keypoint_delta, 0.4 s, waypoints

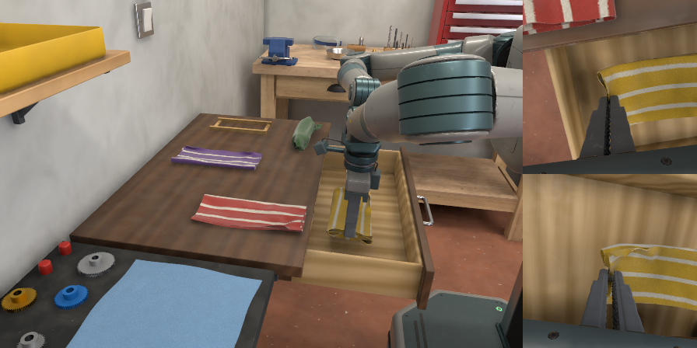R 250 547 1014, -4 99 -9, -21 -10 -97, 8. L 205 547 812, -1 100 4, 22 -4 98, 3. Base. Camera 1333, 0 45 89, 100 -1 0

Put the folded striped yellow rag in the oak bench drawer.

R498541497493499499495500508 L499541500491500493493499502 B500500500
